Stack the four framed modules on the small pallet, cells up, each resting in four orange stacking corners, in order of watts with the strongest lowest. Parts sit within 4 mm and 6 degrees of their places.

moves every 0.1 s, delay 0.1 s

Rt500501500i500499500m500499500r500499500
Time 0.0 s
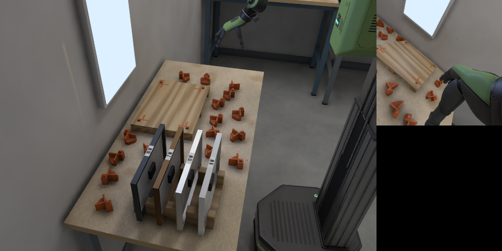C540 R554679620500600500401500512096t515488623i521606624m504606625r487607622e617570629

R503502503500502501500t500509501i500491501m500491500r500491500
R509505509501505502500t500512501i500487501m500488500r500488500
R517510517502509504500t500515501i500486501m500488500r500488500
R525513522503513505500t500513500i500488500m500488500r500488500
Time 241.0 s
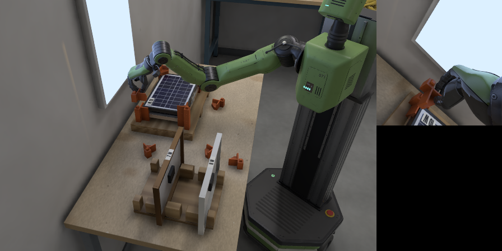C540 R453693545500599516402496519002t515537624i524555625m506554625r490544555e526691563

R502508512503502499500
R500503505
R500500501
hold
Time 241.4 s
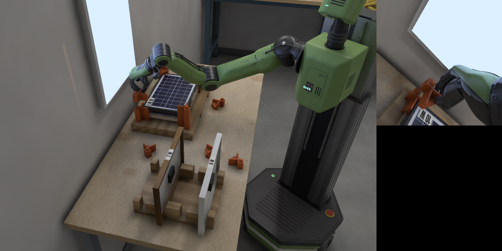C540 R454696549501598520402497522002t515537624i524555625m506554625r490544555e527693566

hold
hold
hold
R501507500500501500500
R502515501500502499500
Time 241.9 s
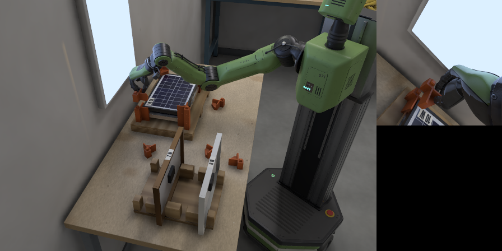C540 R454696550501598520402497522002t515537624i524555625m506554625r490544555e527693566

R502516501500502499500
R501513500500501500500
R501509499
R500507499
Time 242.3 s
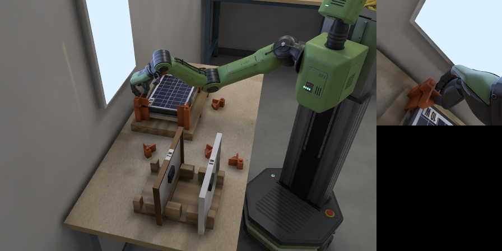C540 R454703550502598521403497524002t515537624i524555625m506554625r490544555e529696568

R499506499500500500500
R499506499
R500504500
hold
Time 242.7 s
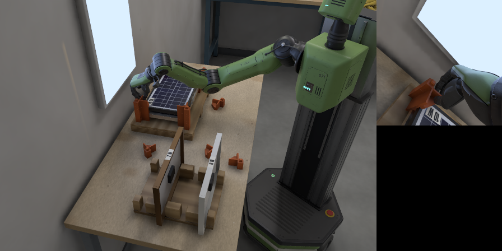C540 R454705550502598521403497524002t515537624i524555625m506554625r490544555e530697568

hold
Rt501509497i499496499m500495498
R500499499t500503499i500499499m500498499
R500498499t500499500i500501500m500501500
R500497500t500498500i500502500m500502500
R500490500t500497500i500503500m500503500
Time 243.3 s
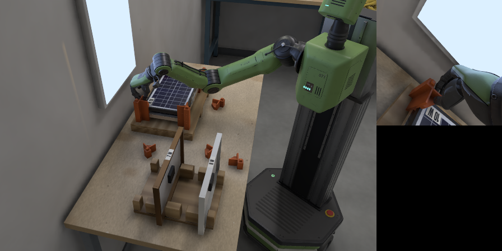C540 R454705550502598520403497524004t515536624i524556625m506555625r490544555e530697568

R500482500500499501500t500496500i500504500m500504500
R499480500502495506500t500493500i500508500m500509500r500498504
R499481500505491512500i500508500m500508500r500499505
R500486502509487516500m500506500r500499505
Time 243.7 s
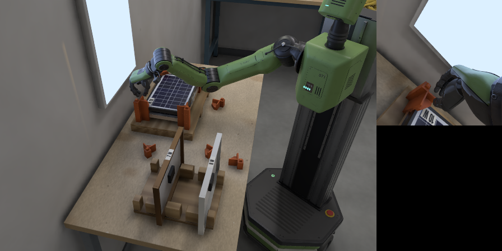C540 R454699550498598521402493521014t515531624i524560625m506560625r490543556e529696568

R502490502511485520500r500499505
R506491500512483521500r500499505
R509490498512482521500r500498504
R511490495512481520500
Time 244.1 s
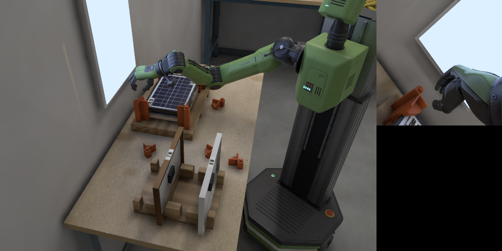C540 R453693551465588532407464496023t515527624i524566625m506566625r490541563e534701582

R513491491511480518500
R513493487511478516500
R512496485510477513500
R509500485509478509500
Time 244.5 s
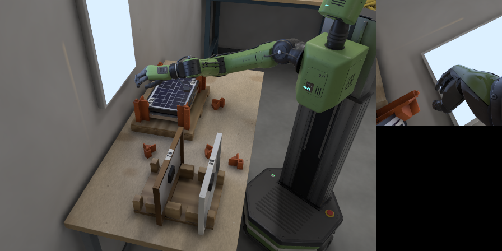C540 R457688547432567531427444461024t515527624i524566625m506566625r490540566e541695603

R504503485508480505500
R500505487506482502500
R497506490506484500500
R495506491507483498500
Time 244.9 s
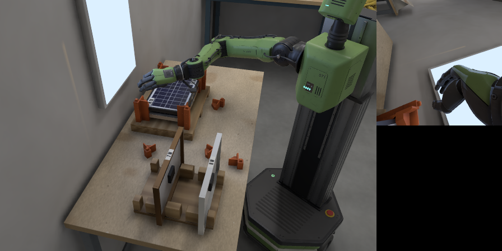C540 R459688540419557515449445434024t515527624i524566625m506566625r490540566e543677616

R491506492508482496500
R487505492509482494500
R485503493510481492500
R485500494511481490500
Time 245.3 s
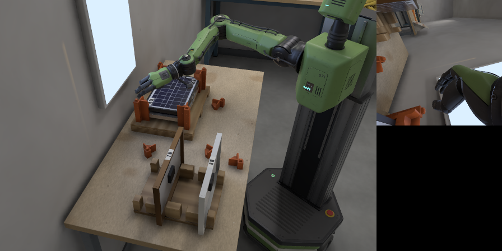C540 R456691536420560501466456417024t515527624i524566625m506566625r490540566e541653616

R486497496512482489500
R489494497512483489500
R493492497512484488500
R498490497513484488500
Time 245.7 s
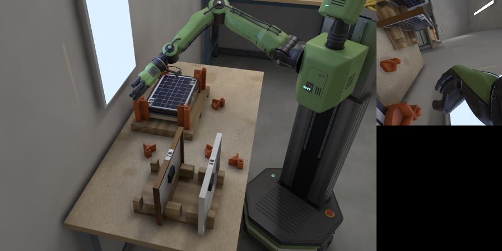C540 R450690534431572492486476404024t515527624i524566625m506566625r490540566e536632604

R503489497513483487500
R508488498514483486500
R512488499514484486500
R517487500514484485500
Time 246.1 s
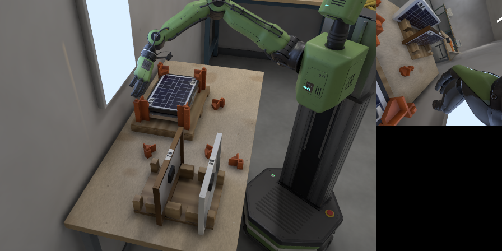C540 R451686533449586493508497400024t515527624i524566625m506566625r490540566e533621589

R521487502514483485500
R525488503513483484500
R527489504512484484500
R526491506511485485500
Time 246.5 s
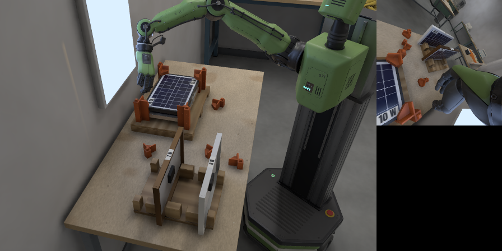C540 R461681534470596501534512407024t515527624i524566625m506566625r490540566e531618575

R524493506509487486500
R519496506506490489500
R514499505504493492500
hold
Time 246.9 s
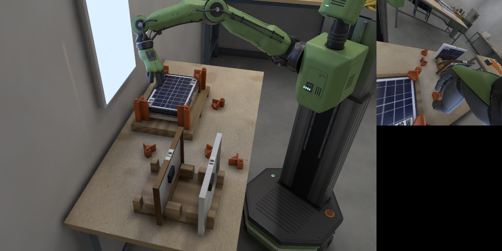C540 R471678536489599510554515417024t515527624i524566625m506566625r490540566e529619567

R503501501501499498500
hold
hold
hold
